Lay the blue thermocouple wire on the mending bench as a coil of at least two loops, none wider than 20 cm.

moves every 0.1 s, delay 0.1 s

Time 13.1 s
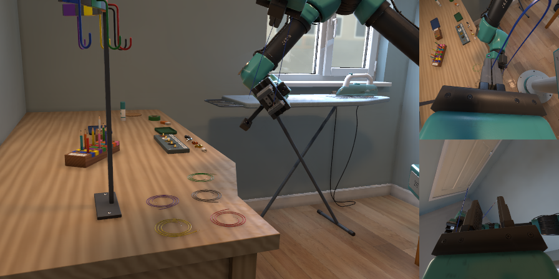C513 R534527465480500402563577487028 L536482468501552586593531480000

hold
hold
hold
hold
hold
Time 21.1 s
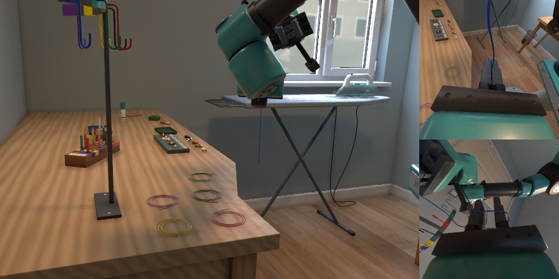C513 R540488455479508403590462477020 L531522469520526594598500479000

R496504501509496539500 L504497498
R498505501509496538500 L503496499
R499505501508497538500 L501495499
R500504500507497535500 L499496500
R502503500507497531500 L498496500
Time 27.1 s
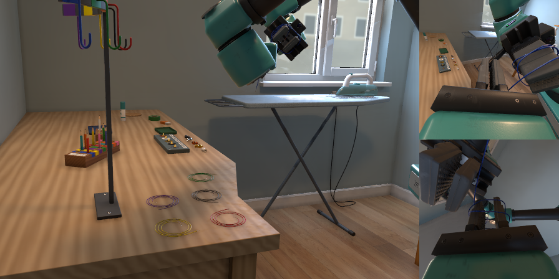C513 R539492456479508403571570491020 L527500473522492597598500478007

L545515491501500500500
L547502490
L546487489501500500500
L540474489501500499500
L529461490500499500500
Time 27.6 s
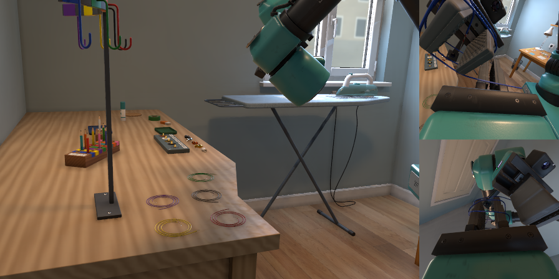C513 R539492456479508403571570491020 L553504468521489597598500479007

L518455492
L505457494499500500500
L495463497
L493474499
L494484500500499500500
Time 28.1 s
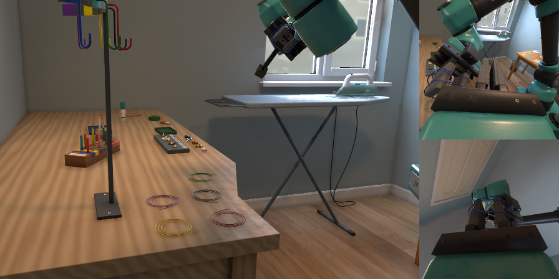C513 R539492456479508403571570491020 L558484465520490598598499480007

L496494501
hold
L500500500
hold
R500500500500500500505
L503497497
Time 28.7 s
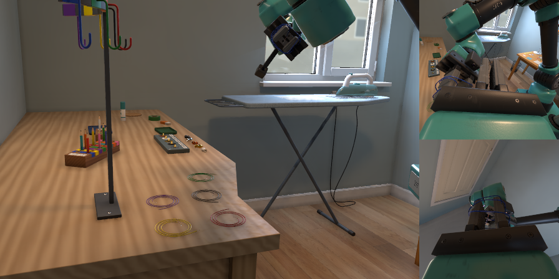C513 R539492456479508403571570491020 L556480465519490598598499481007

L507495492
L508493481
L507493470500500500504
R498502502501501500500 L500498460498498500500
R496505506502502500500 L492504457495496500510
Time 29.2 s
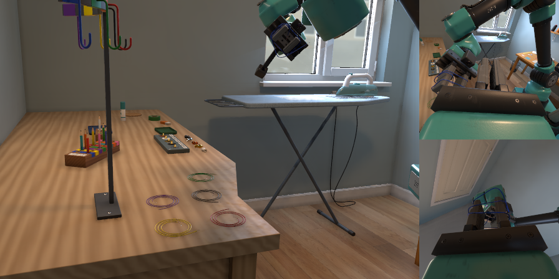C513 R539492456479508403571570491024 L559478459519490598598500481008

R492510512504503499500 L487509458491493500500
R488515518505504499500 L485511461489490499511
R483520524507506499500 L484514463487488499500
R479525531509508499500 L483516464486487500511
R477529535511509499500 L483517465486487500500
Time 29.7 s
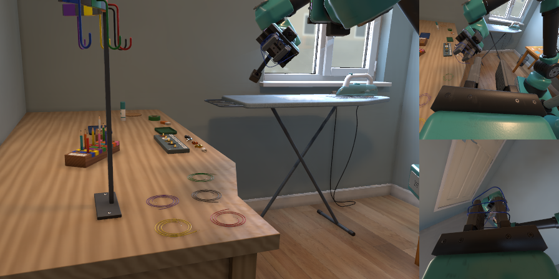C513 R534498464473517405571570492024 L553482434504507600600496496031

R475531537511509498500 L483517467487488499511
R474532538511509498500 L482518468487488499500
R474533539512510498500 L481520469486488500508
R475534539512510498500 L484518472488489500500
R475534538512510499500 L486515477490490500500
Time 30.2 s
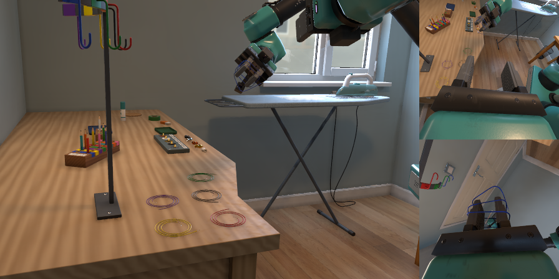C513 R520515484459536416572569494024 L544492416482531593598497519058

R475535538512510498500 L490511484492493500500
R476535537512510498500 L495506490495496499500
R476537536512510498500 L498503496
R477537535512510499500 L499501499499499500503
R477539536512510499500
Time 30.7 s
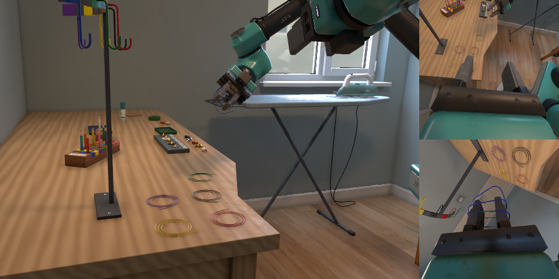C513 R506535505447554435574568496024 L539497408473542587595499530058

R479539534512510498500
R480538532512508497500
R483535528512505496500
R487531522513500493500
R492525516514496490500
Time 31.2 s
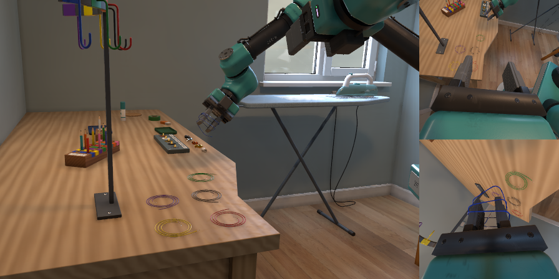C513 R495555523441569457576565500024 L539497408472542586595500531061

R494522514514494489500
R494522513514494489500
R496523512513494488500
R497523510513493488500
R497524509514493488500
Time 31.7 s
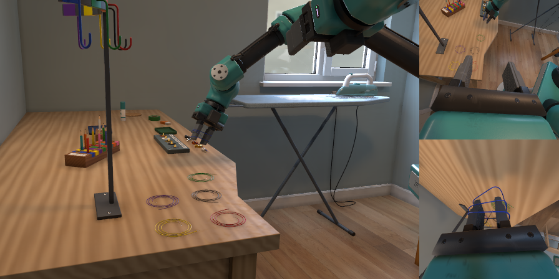C513 R492568531461587471586546522024 L539497408472542586595500531061

R498523507514493489500
R500522504512493489500
R502521502510493490500
R502517501508494491500
R501513501506496493500
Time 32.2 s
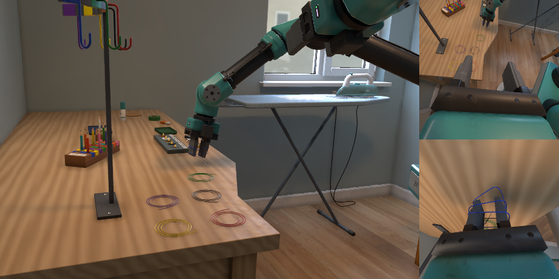C513 R491580534483598488588520542024 L539497408472542586595500531061

R501509500504497495500
R501505500502498498500
R501503500501499499500
hold
hold
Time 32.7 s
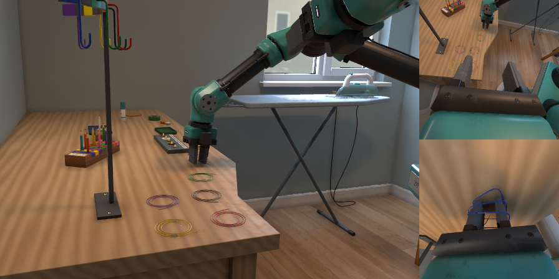C513 R492585535491599494587511548024 L539497408472542586595500531061

R500500500500500500490
R500500500500500500490
R500500500500500500490
R500500500500500500493
hold
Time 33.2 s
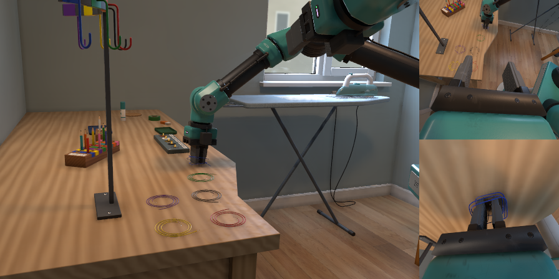C513 R492585535492599494587510548009 L539497408472542586595500531061

hold
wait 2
R500497500
R500494500
R501489500
R501486501
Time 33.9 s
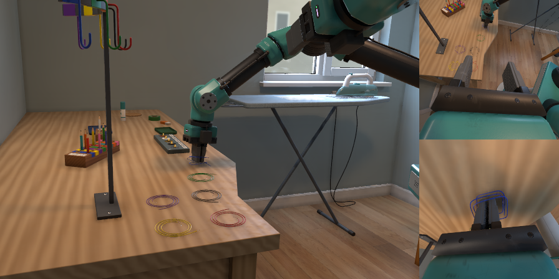C513 R492584535491599494587510548005 L539497408472542586595500531061

R501484501
R501484501
R501487500
R501493500
R500497500
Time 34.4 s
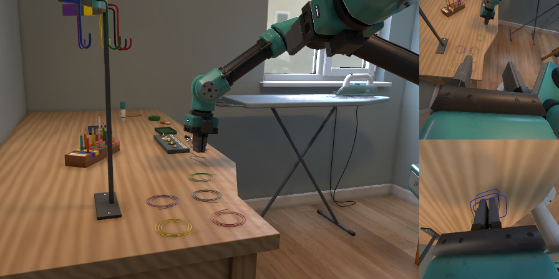C513 R492575535492599494587510548005 L539497408472542586595500531061

hold
hold
hold
R500504500
R499510500
R498517499
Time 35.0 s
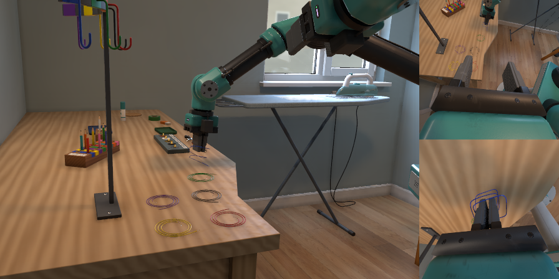C513 R492576535492599494587510548005 L539497408472542586595500531061

R498520498
R499518499
R499513500500500500507
R499507500
hold
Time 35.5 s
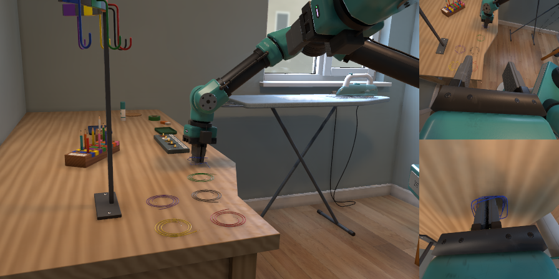C513 R492585535492599494587510548006 L539497408472542586595500531061

R500500500
hold
hold
hold
hold
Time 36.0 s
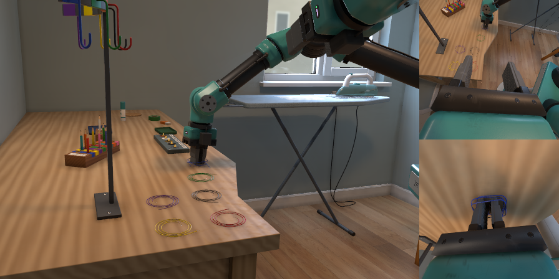C513 R491585534492599494587510548012 L539497408472542586595500531061

hold
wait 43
R500498500
R500495500
R501490501
R501487501
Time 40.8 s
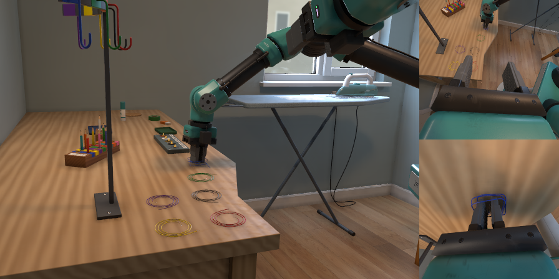C513 R491584535492599494587510548012 L539497408472542586595500531061

R501485501
R501485500
R501489500
R501494500
hold
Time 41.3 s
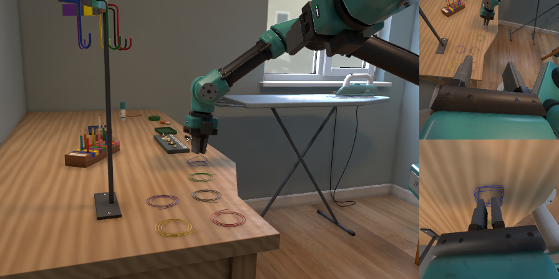C513 R492577535492599494587510548012 L539497408472542586595500531061

R500499500
hold
hold
R500497501500500502506
R500493501500500503526
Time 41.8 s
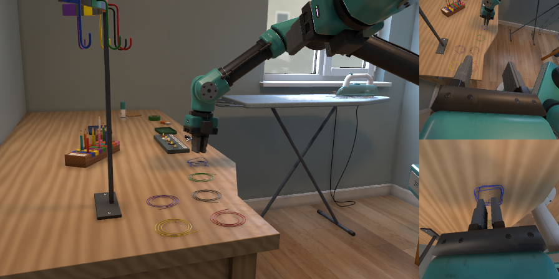C513 R492576535492599494587510548012 L539497408472542586595500531061

R500486503499500506500
R501481504498500509536
R503475508498501512500
R503472510498501514533
R505470513497501515500
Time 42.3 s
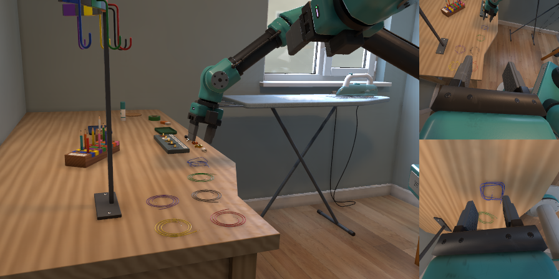C513 R493566538475596492585526546054 L539497408472542586595500531061

R506472514497500514524
R506476514498500512500
R505481512499500510509
R503487508499501507500
R502493505499501504500
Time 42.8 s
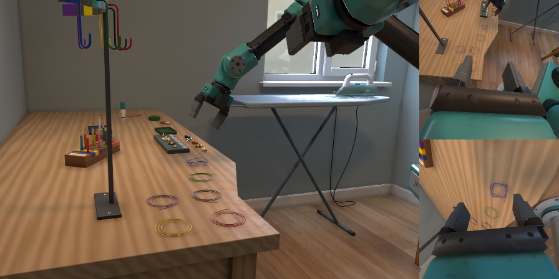C513 R496553545454588489577546545085 L539497408472542586595500531061

R501497503
hold
hold
hold
hold
